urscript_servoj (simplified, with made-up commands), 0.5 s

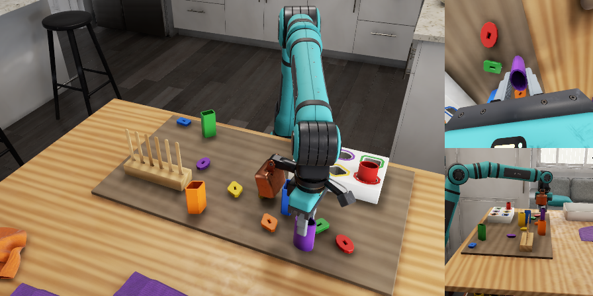R joints -34 13 84 0 82 118, 671 404 955, 0 -1 -100, 100 10 0, 29. Camera 1287 686 1652, -62 -52 -59, -62 78 -4
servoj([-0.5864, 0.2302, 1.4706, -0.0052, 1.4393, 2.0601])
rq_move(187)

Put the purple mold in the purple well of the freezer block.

servoj([-0.6016, 0.1770, 1.4710, -0.0010, 1.4872, 2.0662])
rq_move(253)
